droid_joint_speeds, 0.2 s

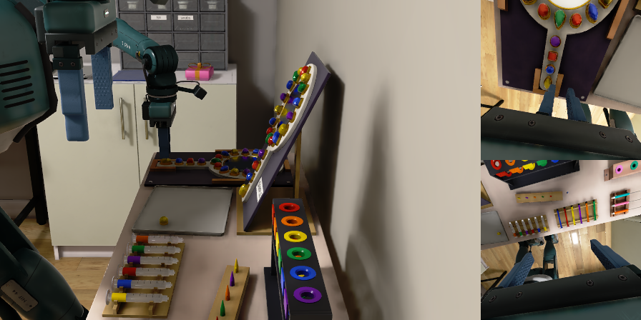R joints 136 71 -99 123 -58 110 -123, 301 -294 1122, 0 0 -100, 0 -100 0, 110. L joints 87 85 -102 135 -102 79 51, 298 318 858, 0 0 -100, 0 -100 0, 22. Torso joints 358. Base. Camera 458 -885 1290, 1 94 -35, 100 -1 1

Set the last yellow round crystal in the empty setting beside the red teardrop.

[0.00, 0.00, 0.00, 0.01, -0.01, -0.01, 0.00, 0.00, 0.31, -0.79, -0.37, 0.11, -0.04, -0.04, 0.90, 0.80, 0.003, 0.000, 0.000, 0.00]
